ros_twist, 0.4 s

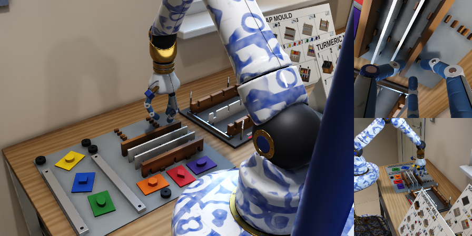R 516 -172 88, -1 0 -100, 98 -19 -1, 31, tips 0 -24 146, 20 12 147, -21 12 147. Base. Camera -131 470 662, 57 -62 -54, -73 -68 1

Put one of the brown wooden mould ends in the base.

twist: {linear: {x: 0.009, y: 0.031, z: -0.009}, angular: {x: 0.00, y: 0.00, z: 0.00}}
gripper: {position: 0.032}
thumb: {thumb_x: 0.000, thumb_y: 0.000, thumb_z: 0.000}
index: {index_x: 0.000, index_y: 0.000, index_z: 0.000}
middle: {middle_x: 0.000, middle_y: 0.000, middle_z: 0.000}
cmd_vel: {linear: {x: 0.000, y: 0.000}, angular: {z: 0.000}}
